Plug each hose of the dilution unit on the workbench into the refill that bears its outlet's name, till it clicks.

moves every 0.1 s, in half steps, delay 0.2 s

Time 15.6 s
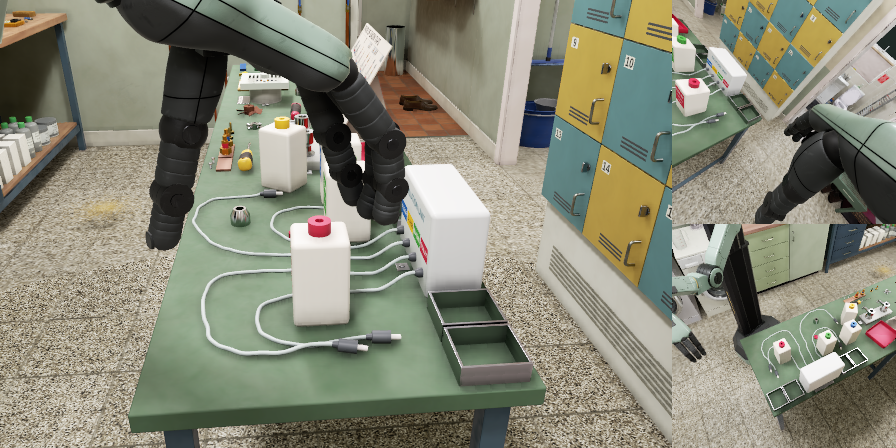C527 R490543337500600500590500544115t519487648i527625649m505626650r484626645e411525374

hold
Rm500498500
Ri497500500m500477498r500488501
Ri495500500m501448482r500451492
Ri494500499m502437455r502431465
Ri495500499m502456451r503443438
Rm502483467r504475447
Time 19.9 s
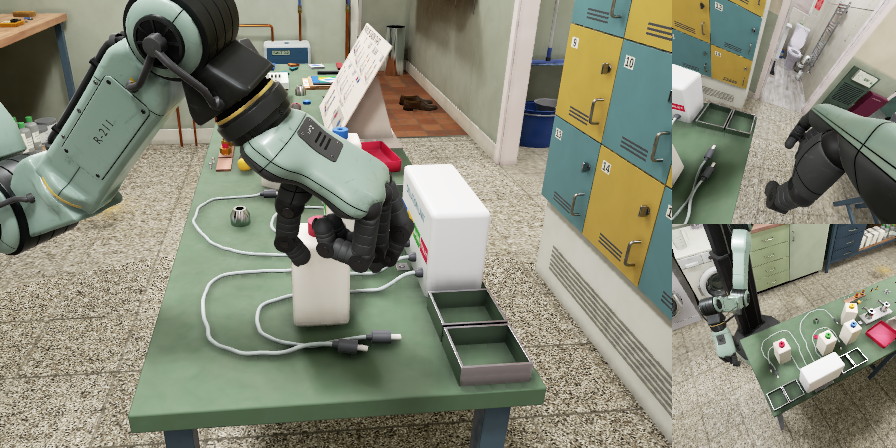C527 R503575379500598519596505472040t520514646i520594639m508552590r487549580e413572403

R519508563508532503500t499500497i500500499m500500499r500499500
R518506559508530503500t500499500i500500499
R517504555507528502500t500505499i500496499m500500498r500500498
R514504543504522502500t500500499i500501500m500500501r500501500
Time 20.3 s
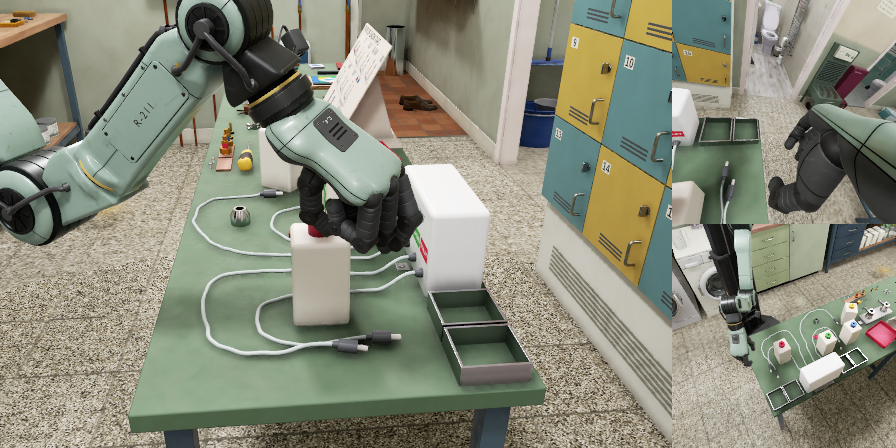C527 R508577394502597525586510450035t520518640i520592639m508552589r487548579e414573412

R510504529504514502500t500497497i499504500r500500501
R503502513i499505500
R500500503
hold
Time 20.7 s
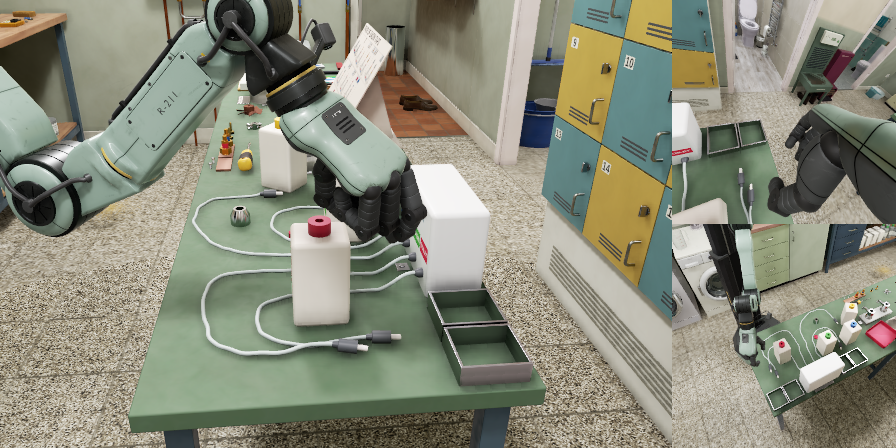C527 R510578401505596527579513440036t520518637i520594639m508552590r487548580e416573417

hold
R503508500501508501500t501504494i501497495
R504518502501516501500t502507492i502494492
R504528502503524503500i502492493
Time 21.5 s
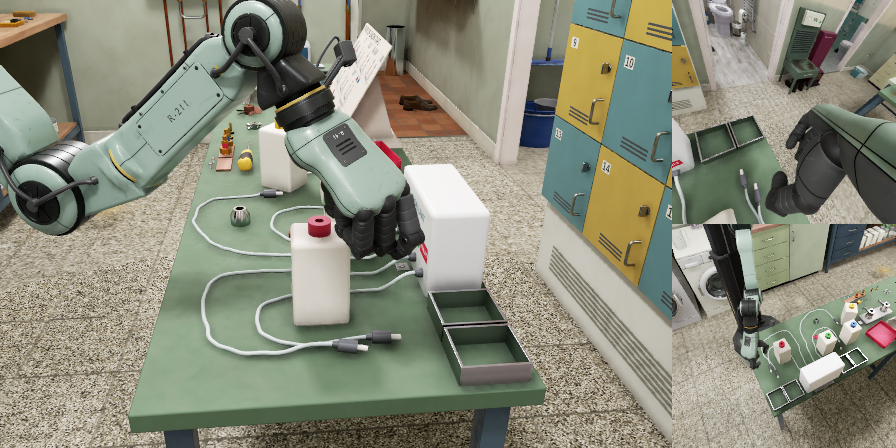C527 R512586401508595530562519424025t522525629i522586630m508552590r487548580e415575420

R505556512507534505500t501500500
R503562516505532503500t501504499i501497499m500500499r500500499
R503568519507530502500t500501500i500499500m500501500r499500500
R503574519507528502500t500501500i500498500m500500499
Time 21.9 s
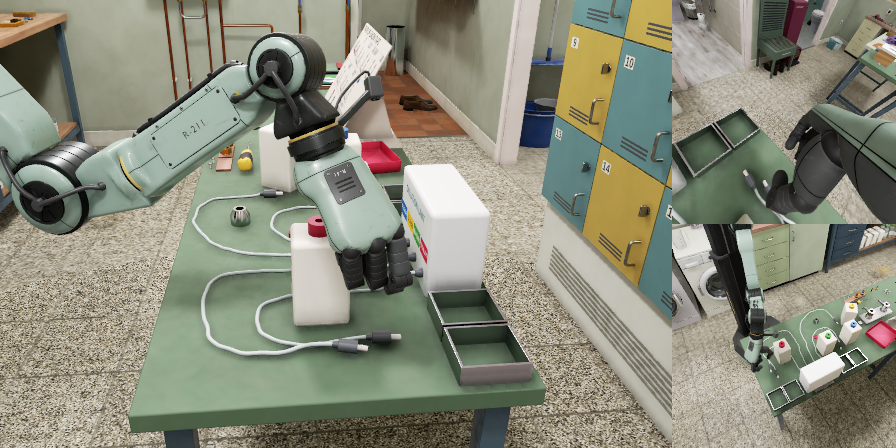C527 R513598404513594532540525412022t522527628i523584630m508552590r487548579e413576423

R503574519505526503500t500500501i500501501m500500501r500500501
R502562514505522503500t500501500i500501500
R501544510504514502500
R501522504501506501500
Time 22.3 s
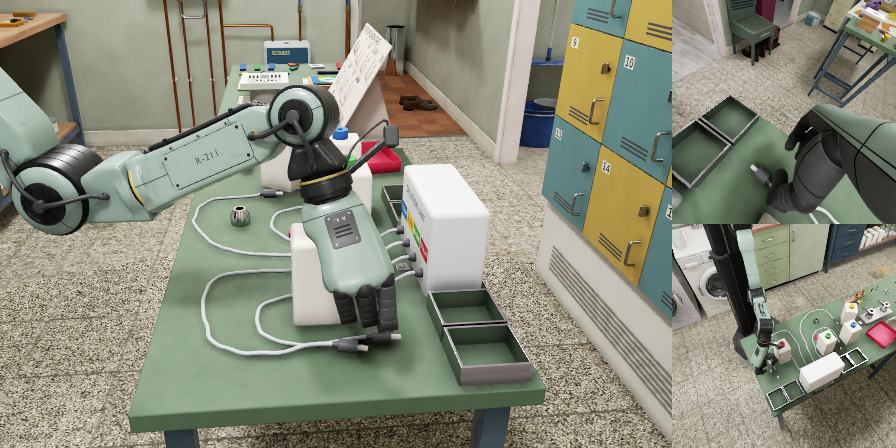C527 R514614408517592534521530407021t522528629i523583631m508552590r486548580e412578426

R499506501
hold
hold
R502516511500504500500t500501500i500498500
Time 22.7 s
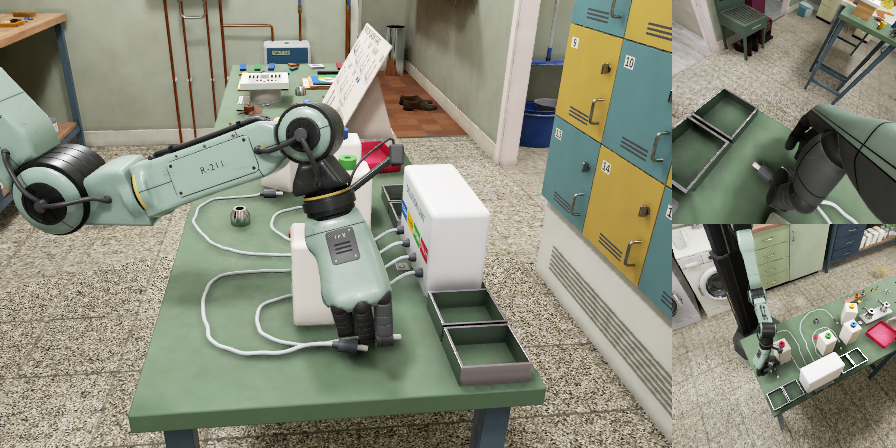C527 R514617408518592534518531407020t522529629i523584630m508553590r487548580e412578427

R506534522500506500500m500500499r500500499
R507538523500506500500t500507498i501493498m500500497r500501497
R506534519t500502500i500499500m500500499r500501500
R505530514t500504499i500496499m500500499r500500499
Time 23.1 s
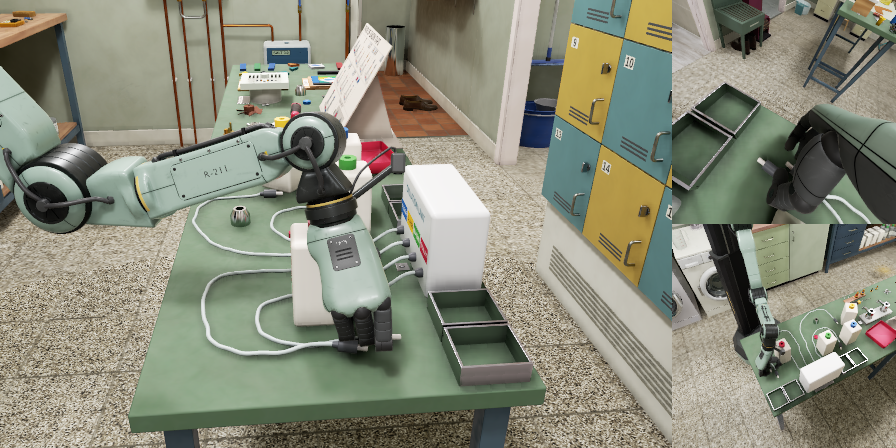C527 R515622412519592534515531406016t522531628i523581630m508553589r487548579e411578428

R504526510t500498501i500502501m500500502r500499501
R502514506
Rt500498501r500500501
hold
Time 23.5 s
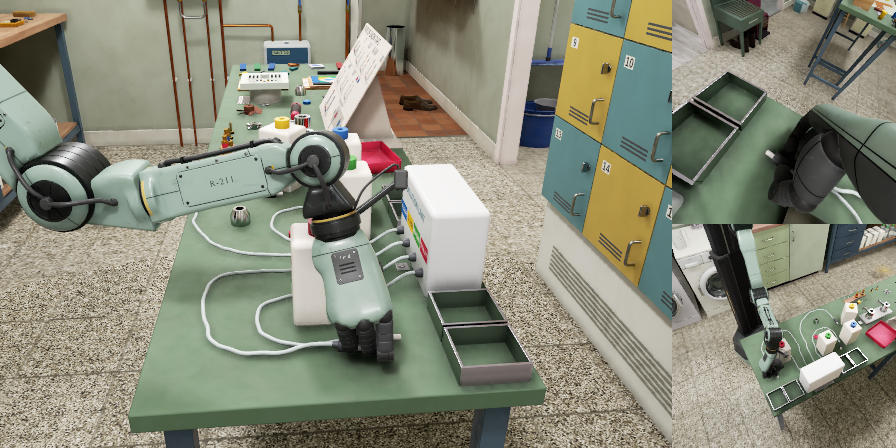C527 R516628414519592534514531406015t522532628i523580630m508552589r487548579e411578430

hold
R501504499t500503500i500497500
R501510499t500505500i500495500
R501512499
R499510499i501495500
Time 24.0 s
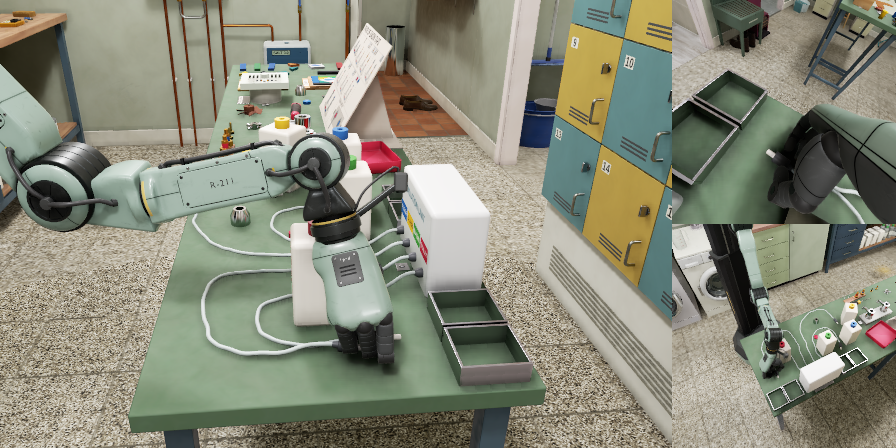C527 R516629414519592534514531406012t522534629i523578630m508552590r487548580e411578429

R499506499i501496501
Rt500502500i501496501
R500506503t500503500i500495500
Rt500503500i500495500
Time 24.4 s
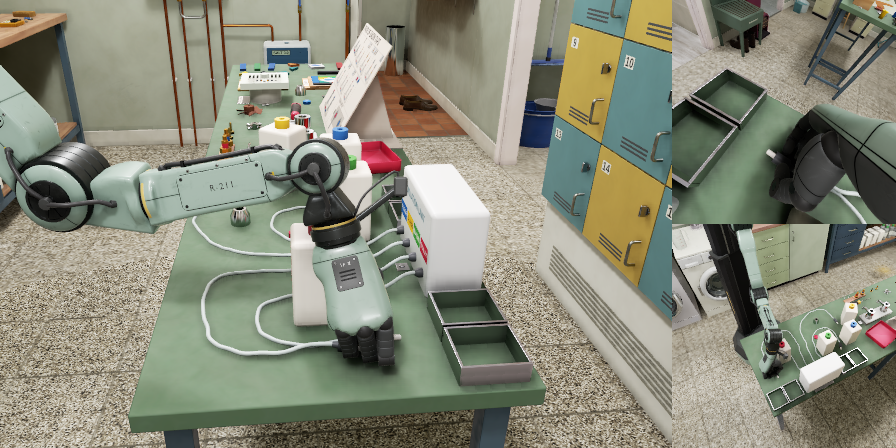C527 R516630414519592533514531406007t522537629i524573631m508552590r487548580e411578429

Rt500498500i500498500
Rt501505497i501495497m500500498r500500499
Rt501513493i502489493m500499496r500500496
hold
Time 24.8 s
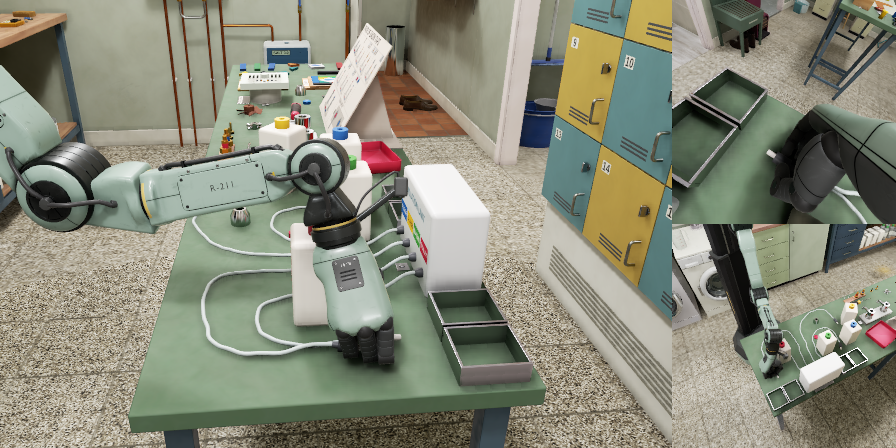C527 R516630414519592533514531406005t522537629i525570630m508552589r487548579e411578429

Rt501515493i502487494m500500496r500500496
Rt502516492i503487493m500500496r500500497
Rt502517492i503486493m500500496r500500497
Rt502517491m500500496r500501497
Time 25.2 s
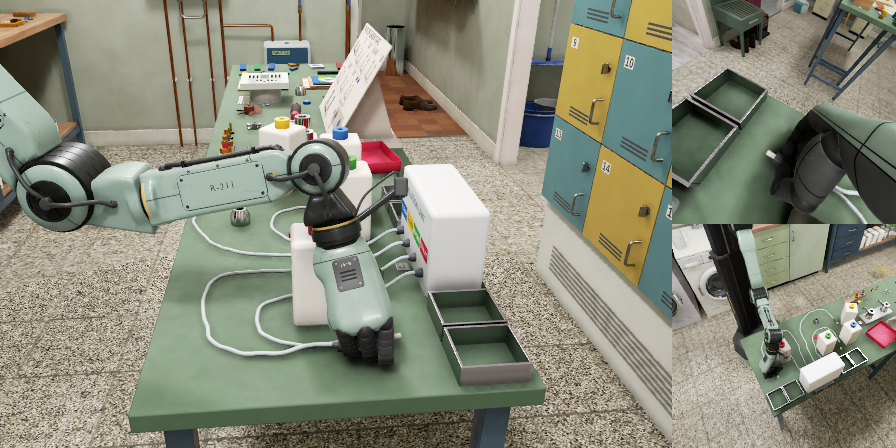C527 R516630414519592533514531406004t522538629i525569630m508552584r487548574e411578429

hold
Rt503518491i501485492m500500497r500501497
hold
Rt502519490i500484490m500501497r500501498
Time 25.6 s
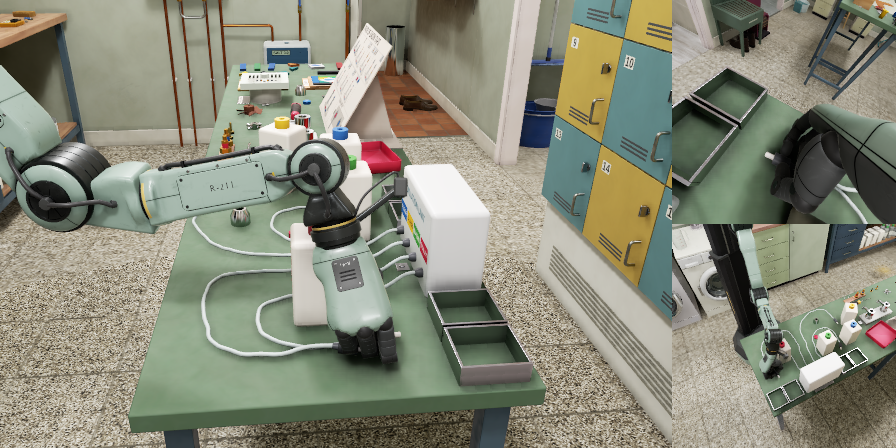C527 R516630414519592533514531406003t522538629i527569631m508552580r487550571e411578429

hold
Rt503520490m500501498r500501498
R500500500
R500486497
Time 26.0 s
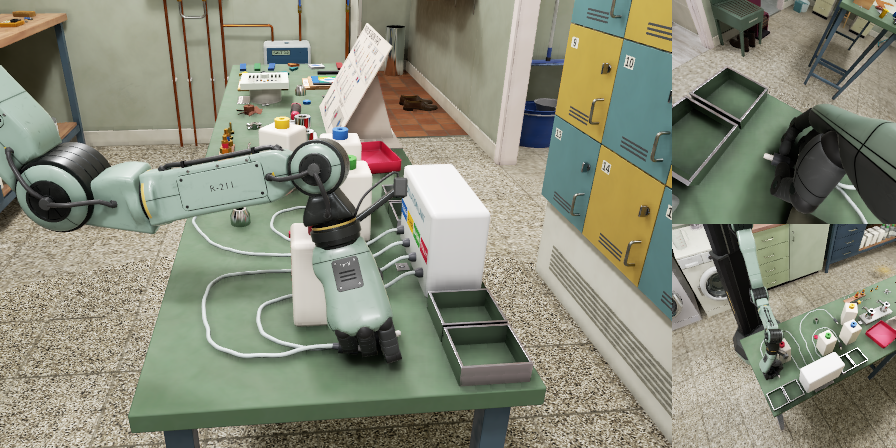C527 R516630414519592534514531406003t522538629i529568631m508553577r486551568e411578429

R499468496497500500500t503518490i498485491m500501499r500501500
R499452493494498500500t503514493i498489493r500501499
R501444492489492502500t503509495i494492495m500501499
R505430488481486503500
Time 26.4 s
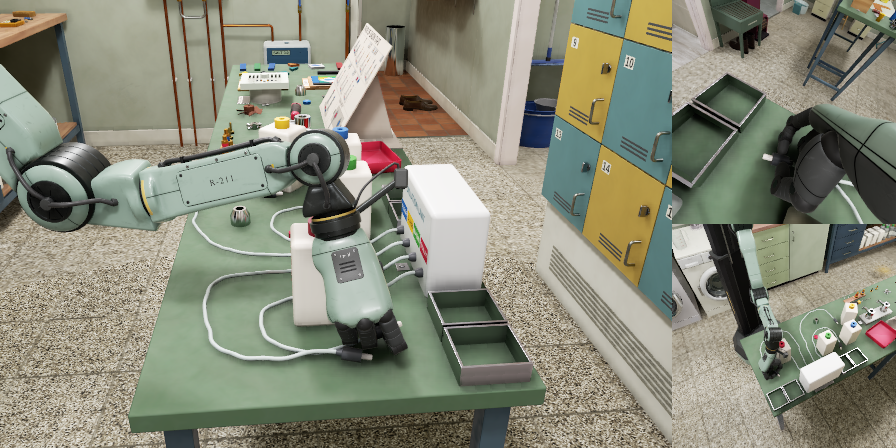C527 R516624413519593532515529406003t521539629i533568631m508554575r486552567e412578429

R508418485474484504500t504511494
R508416485469482504500t502514493i502490494r500500501
R505418488469480504500t501516492i502488493m500500501
R493420493470478505500t501517491i502486492
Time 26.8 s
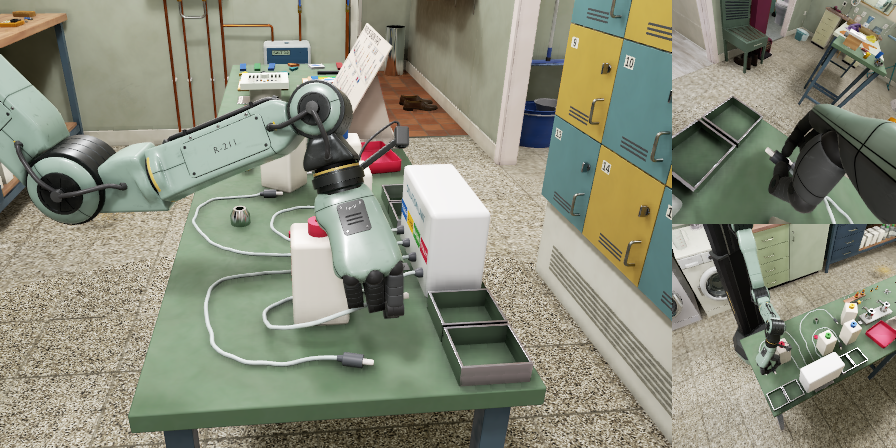C527 R517607409514598516526512404005t525538629i525569631m508555575r486552567e415575431

R482420500470478505500t501519490i503484490
R462426512471478507500
R444428521473476508500
R432430528474474510500
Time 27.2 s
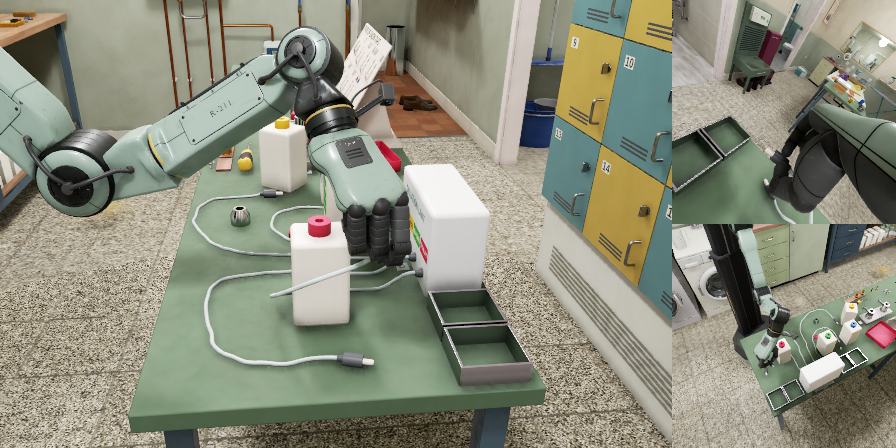C527 R512589408509599495542492409005t524538629i525569631m508555576r486552567e415576435

R424432532474476510500
R424436532472476511500
R430440533474474513500
R446454529477474513500
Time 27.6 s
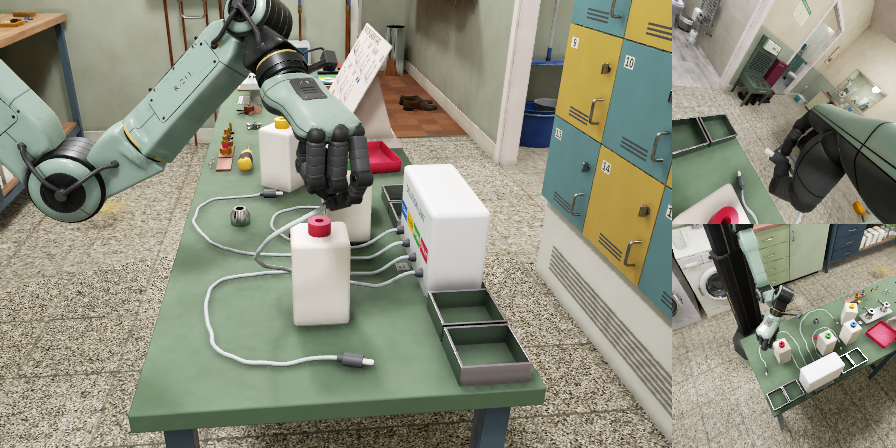C527 R496573414506597476559477422004t524538629i526569631m508555576r486552567e407581441

R462470523477472513500
R482488519479472513500
R496502517479472513500
R506508513481470512500
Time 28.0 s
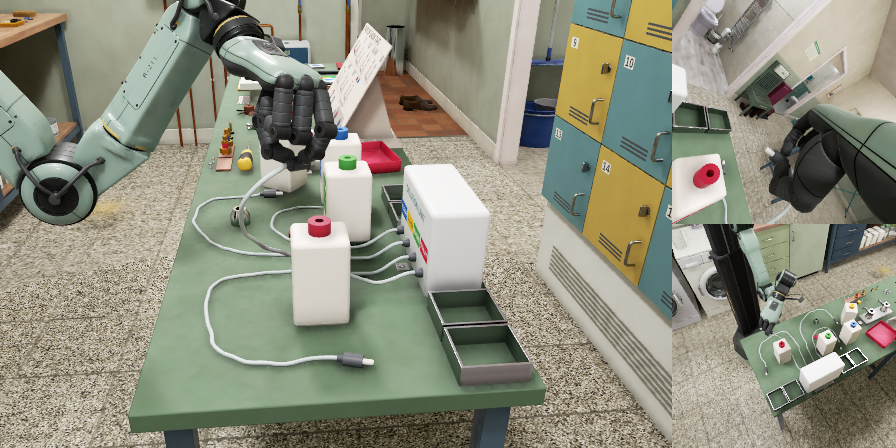C527 R487566419504592460576471441004t524538629i526569632m508555576r486552567e402584444

R508510512481470512500
R508510512481470512500
R509510513482468510500
R508512512482468510500
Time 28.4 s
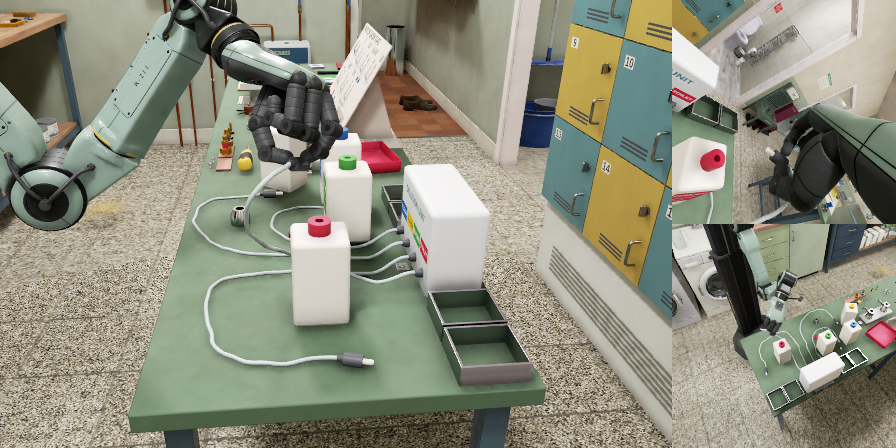C527 R489567421507585448589472465004t524538629i526569632m508555576r486552567e397586444

R506512510481470512500
R508510512481470512500
R508510512482470510500
R509512510482470510500
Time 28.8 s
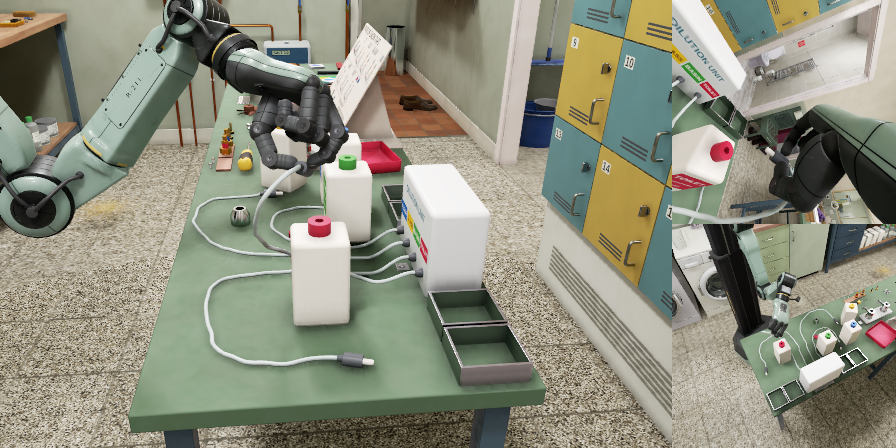C527 R491570424513577438597477492004t524538629i526569632m508555576r486552567e393588443

R509514510481470512500i502483489
R508516512484472512500
R509516513485474510500
R512518513487476512500
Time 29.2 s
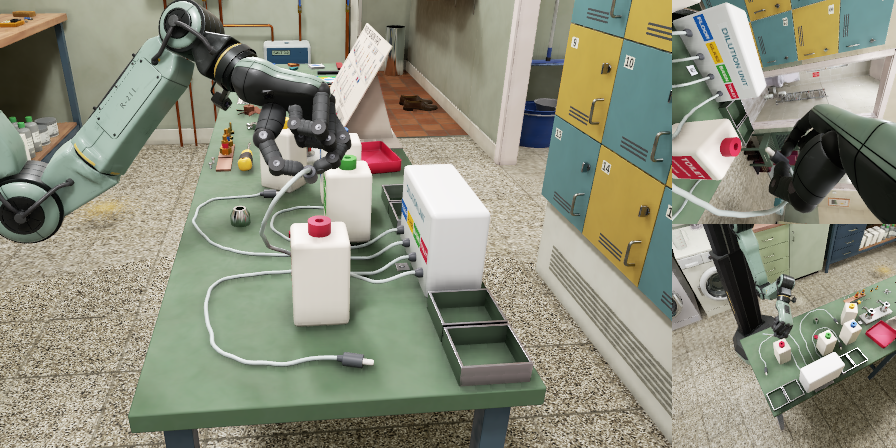C527 R494572426521570432598486516005t525538630i524569631m508555576r486552567e389590442

R513522515488480513500
R512518513490484509500
R508514512493486507500
R502508506497492505500
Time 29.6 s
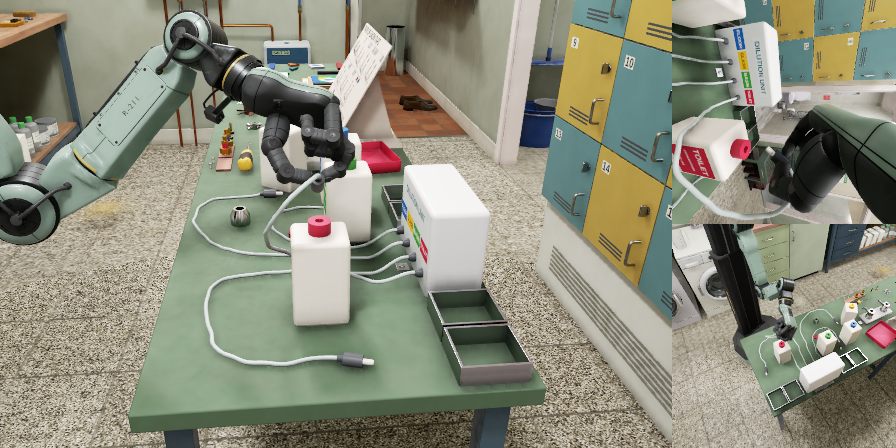C527 R497576429526565429595497532005t525538630i524569631m508555576r486552567e389590442

hold
R500500500500500500500t500516492i503486492m500500499r500500499
Rt499512494i502490494
Rt499509495i502492495
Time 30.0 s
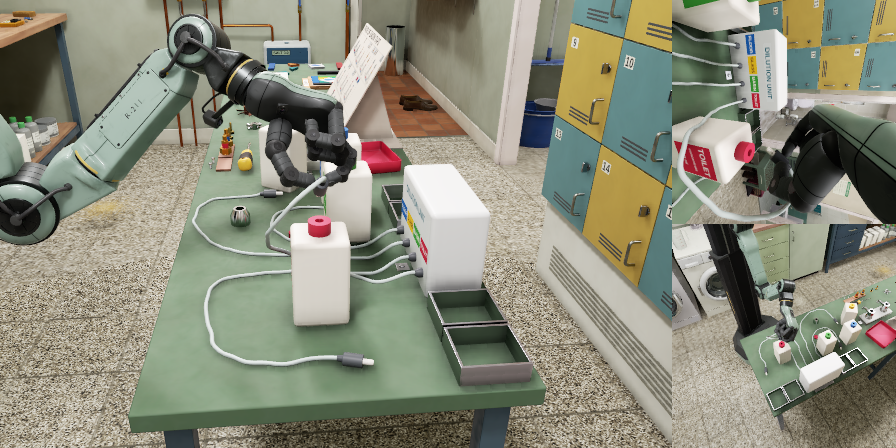C527 R497578430527564429593500536005t524538630i524569631m508555576r486552567e389590442

R500500500496500498500
R499502501489500497500
R497506503486500496500
R497506503485500495500
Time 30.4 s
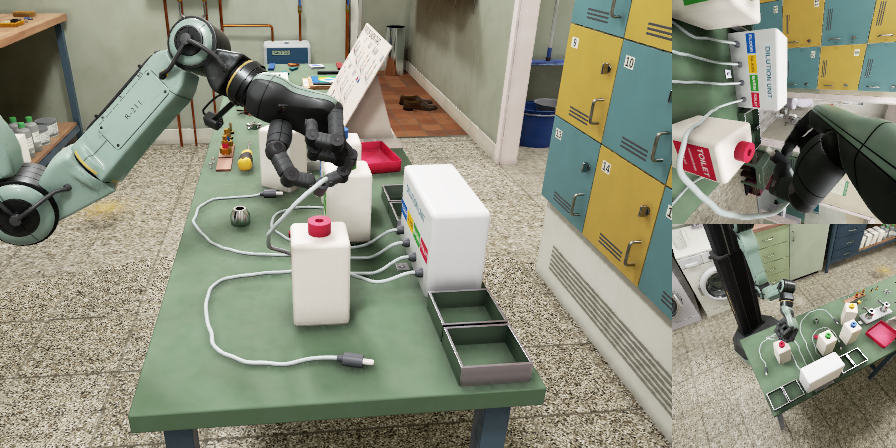C527 R497578430528561426593500535005t524538629i525569631m508555575r486552567e387591442

R500506503485500495500m500500501r500500501
R500506503485500495500
R499504501485500495500
R497504503485500495500
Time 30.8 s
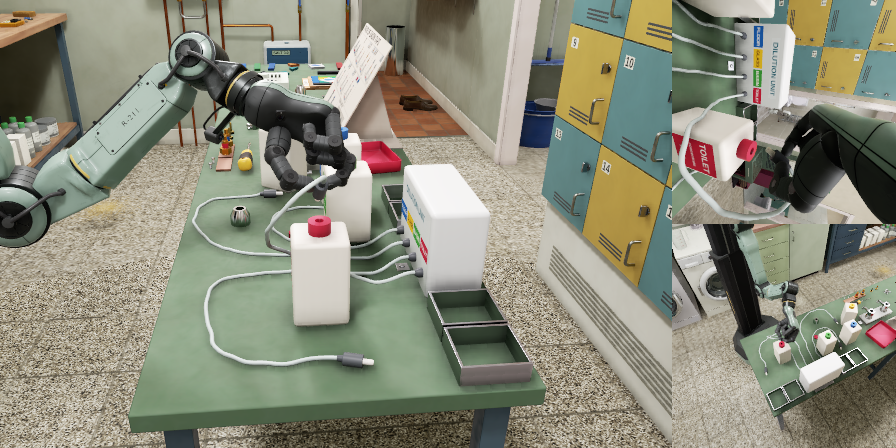C527 R497579430530551420594501535005t524538629i525569631m508555576r486552567e383592443

R497506503485500495500
R499506501485500495500
R499506501485498495500t499511495i501490495
R499506501486498496500i501491495
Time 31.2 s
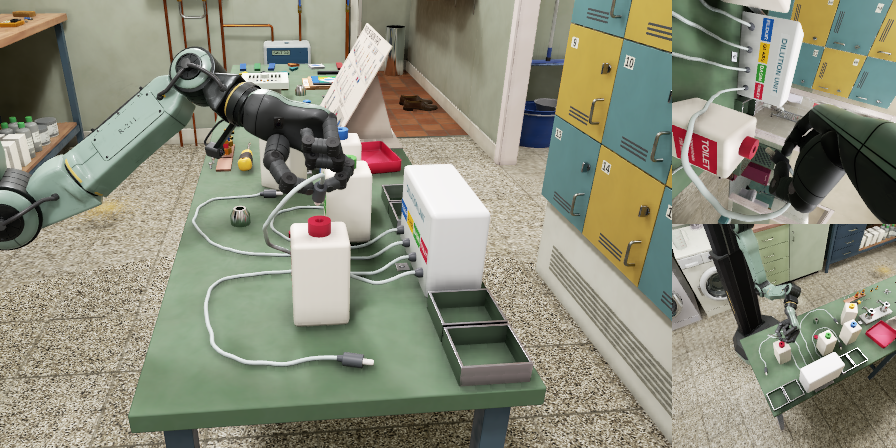C527 R497579430532540414594501535005t524538629i525569631m508555576r486552567e380593443

R499506501486500496500t499509496i501492496
R499504501485500495500
R500506503485500495500i502492495
R499506501483500496500
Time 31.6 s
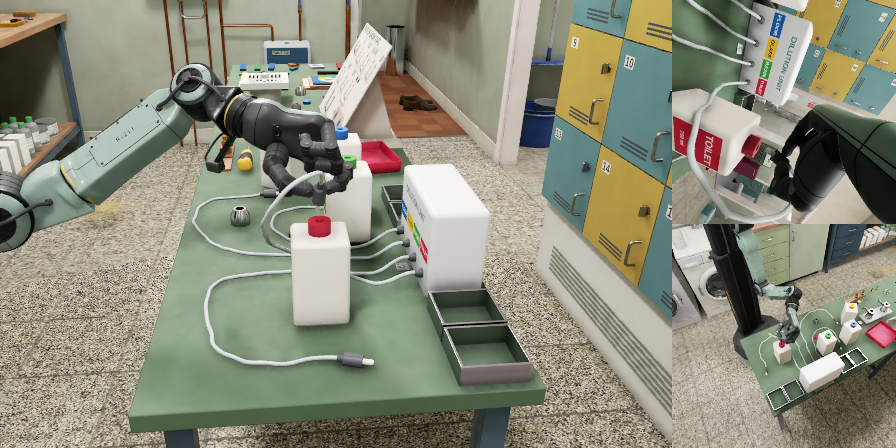C527 R496580430533529410594502535005t523538629i524570631m508555576r486552567e376594443

R499506501483500496500
R499506501486500496500
R499504501488500495500t500511495i502490495
R498504504489500497500t500509496i501492496
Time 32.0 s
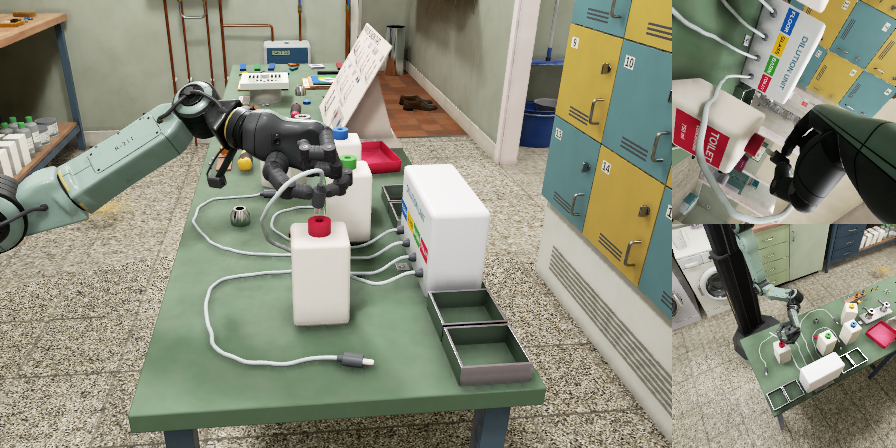C527 R496581431534517407594503535005t523538629i525570631m508555576r486552567e374595442

R500502503493498498500t500510495i501491495
R500502500t500509495
Rt500510495
Rt500512495i502489494
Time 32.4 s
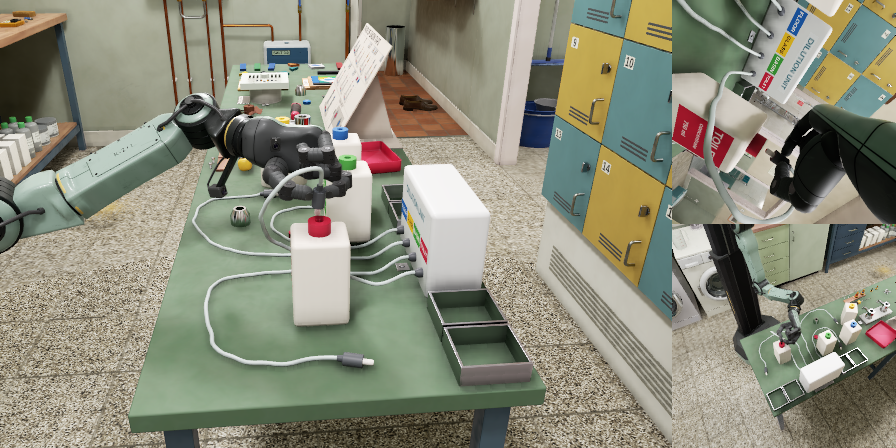C527 R496581431535512407594503535005t523538629i525570631m508555576r486552567e372595442

Rt500514493i502487492
R501500499500500503500t501516492i502485491
R503502497501502504500t502518491i503483490
R501504499501502504500t502519490i504482489
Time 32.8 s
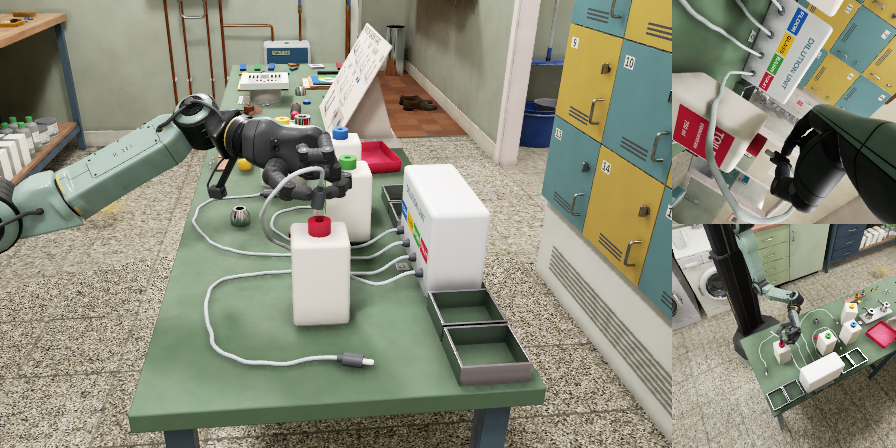C527 R496581431535512407594504535005t522538629i524570631m508555576r486552567e373595442

R501508499
R500510500
R500510500
R500510500
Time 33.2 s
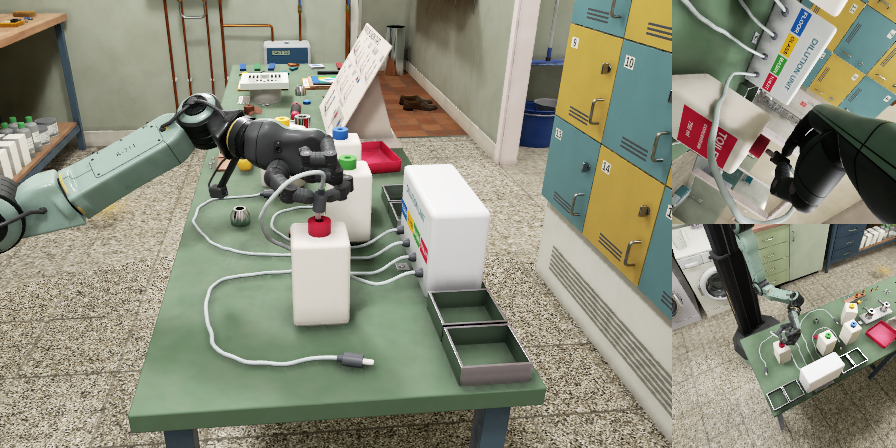C527 R497583431533513407594505534005t523538629i524570631m508555576r486552567e373595442

R500510500
R500508500
hold
R497506500
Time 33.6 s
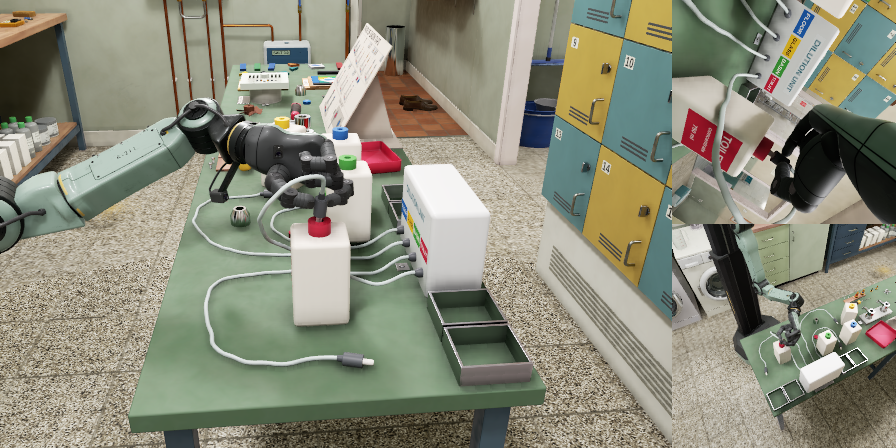C527 R497584431533513407594505534005t523539629i524570631m508555576r486552567e373595442

hold
hold
R500506500501498499500
R500508500502498496500
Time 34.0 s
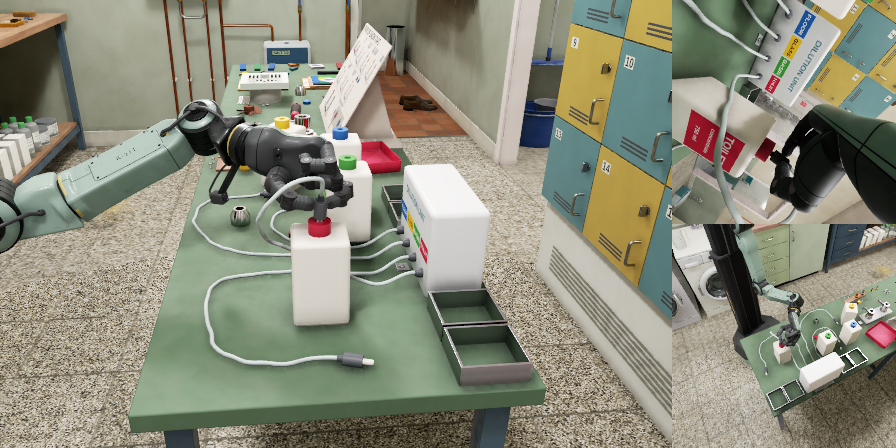C527 R497585431533513407594505534005t523539629i524570631m508555576r486552567e373595442

R497510500502500496500
R497514500502500496500
R500516500503500495500
R500516500503500495500
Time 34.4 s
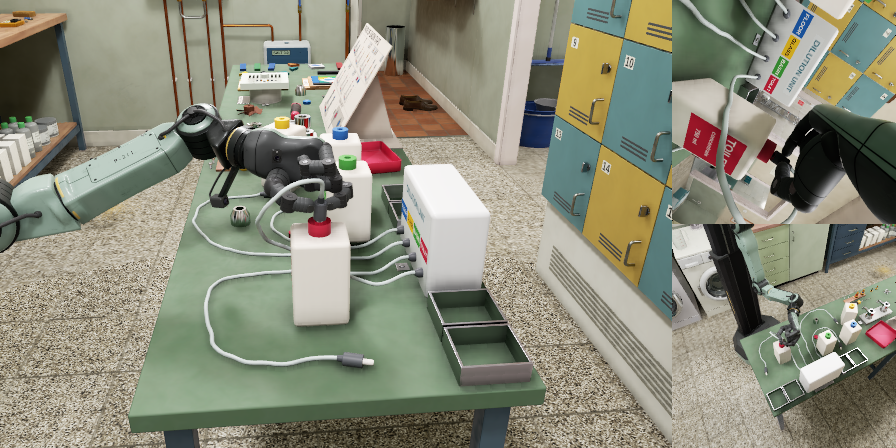C527 R496586430535513407594501535005t522539629i524570632m508555576r486552567e371595442

R499516499502500496500
R499518496502500496500
hold
R499518493
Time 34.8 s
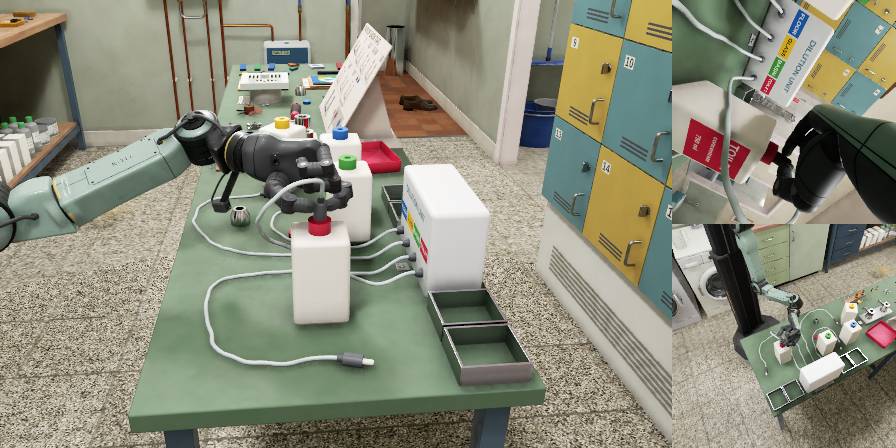C527 R497587431536513407593495535004t520539629i524571632m508555576r486552567e370595441

hold
hold
hold
hold
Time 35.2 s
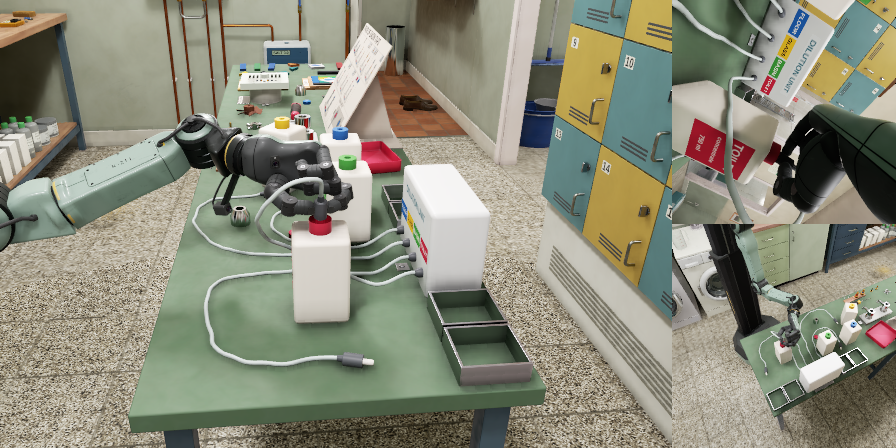C527 R496587431536513407593495535004t519540628i524571632m508555576r486552567e370596441

hold
hold
hold
hold
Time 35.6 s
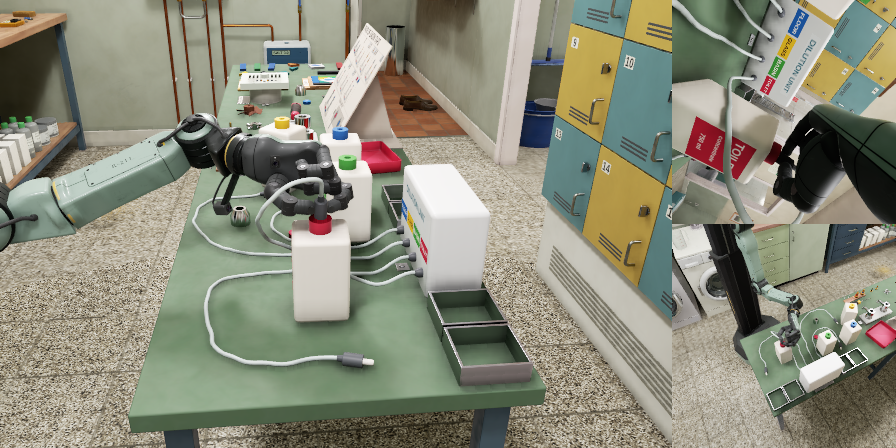C527 R497587431535513407593495535004t519540628i524571632m508555576r486552567e370595441

hold
hold
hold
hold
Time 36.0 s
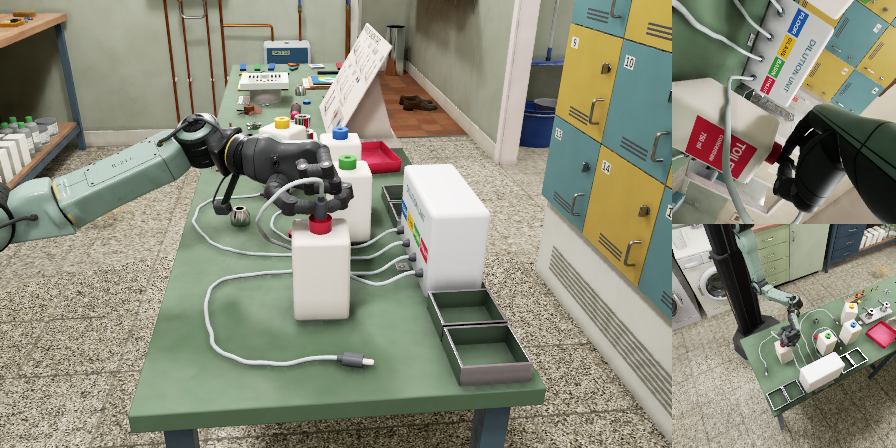C527 R497587431535513407593495535004t519540628i524571632m508555576r486552567e370595441

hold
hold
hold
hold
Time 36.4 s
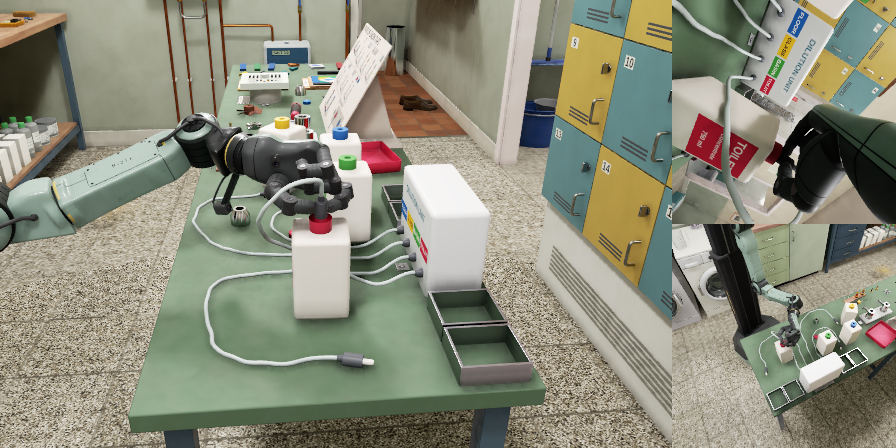C527 R497587431535513407594495535004t519540628i524571632m508555576r486552567e370595441

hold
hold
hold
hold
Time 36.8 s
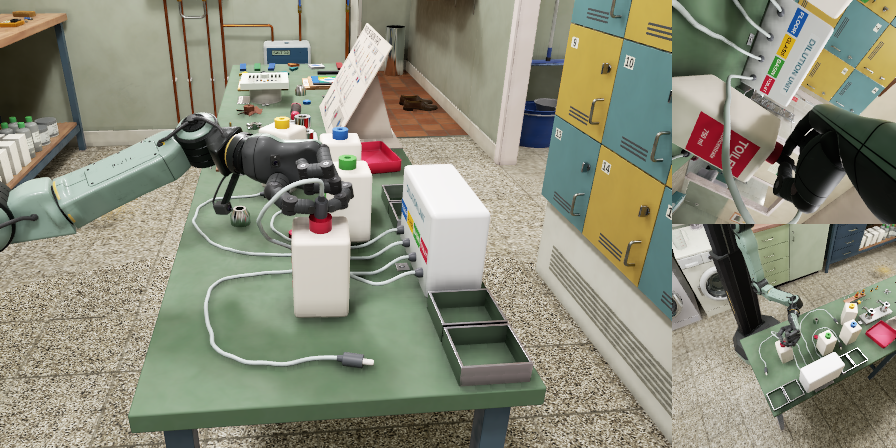C527 R497587431535513407594495535004t519540628i524571632m508555576r486552567e370595441

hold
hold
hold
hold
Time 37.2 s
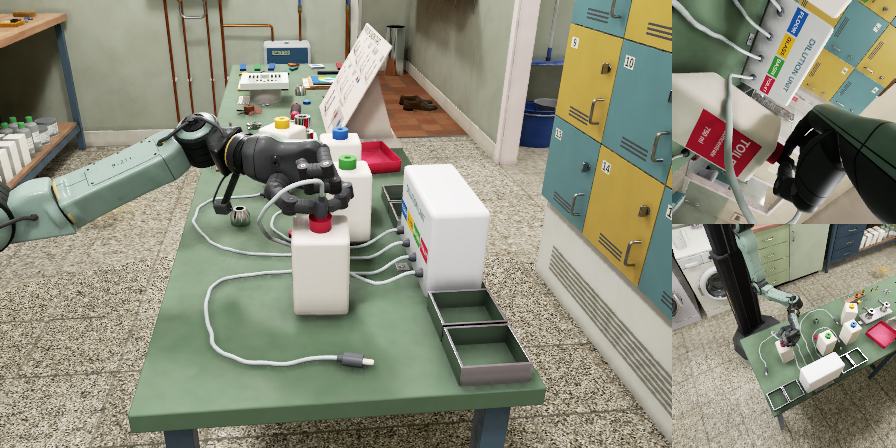C527 R497587431535513407594495535004t519540628i524571632m508555576r486552567e370595441

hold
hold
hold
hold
